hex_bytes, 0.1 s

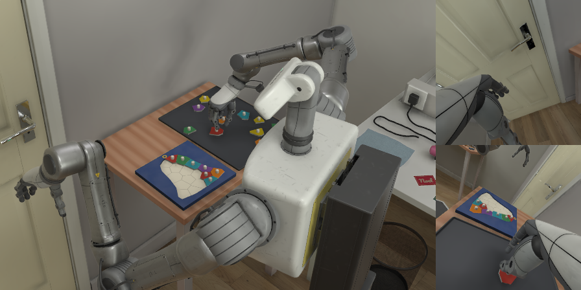R 54 1275 1682, 0 100 0, -85 0 -53, 9, tips 16 33 135, 17 68 136, 7 47 80, -11 44 71. L -416 1117 1118, 0 100 0, 86 0 -51, 104, tips 9 10 133, 25 -112 135, 6 -113 135, -11 -113 131. Base. Camera 1341, 2 63 78, 100 -3 0

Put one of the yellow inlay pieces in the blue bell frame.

7A06C87FF7FC8069D3EAA800800800800800800800800800800800800800800800800800800000800800800800800800800800800800800800800800800
